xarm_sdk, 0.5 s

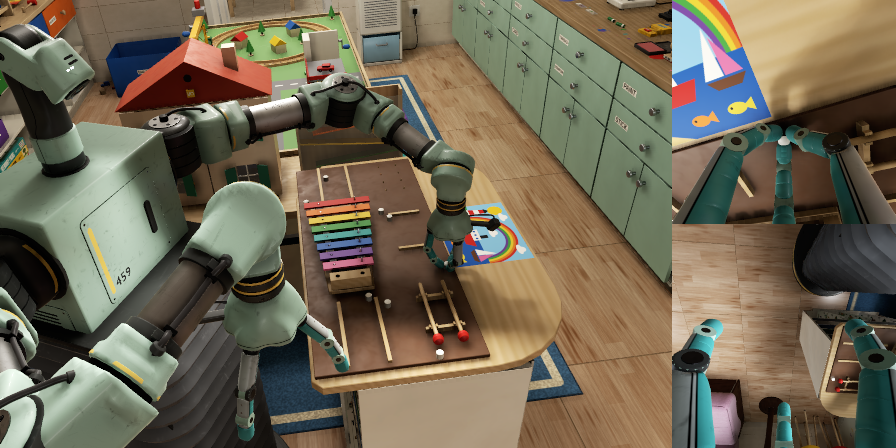R 427 -148 298, 0 0 -100, 0 100 0, 142, tips 0 -82 147, 71 41 147, -71 41 147. L 530 439 25, 0 0 -100, 62 -78 0, 8, tips 0 11 146, 10 -5 146, -12 -7 146. Base. Camera 701 -541 863, -33 74 -59, 93 35 -7
right.set_servo_cartesian([427.4, -147.9, 298.4, -179.9, -0.1, -180.0])
right.set_gripper_position(850)
right.move_thumb(0.0, -81.8, 146.7)
right.move_index(70.7, 40.8, 146.7)
right.move_middle(-70.7, 40.8, 146.7)
left.set_servo_cartesian([529.5, 438.7, 25.4, -179.8, 0.0, 38.4])
left.set_gripper_position(47)
left.move_thumb(0.0, 11.1, 145.9)
left.move_index(9.6, -5.0, 146.0)
left.move_middle(-11.9, -6.9, 146.0)
base.move(0.0, 0.0, 0.0)

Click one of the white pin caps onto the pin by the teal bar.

right.set_servo_cartesian([427.3, -148.0, 298.5, -180.0, -0.1, -180.0])
left.set_servo_cartesian([517.0, 440.2, 64.0, -179.8, 0.0, 38.4])
left.set_gripper_position(0)
left.move_thumb(0.0, -1.8, 138.6)
left.move_index(-7.0, 4.3, 134.6)
left.move_middle(5.2, 2.9, 134.8)
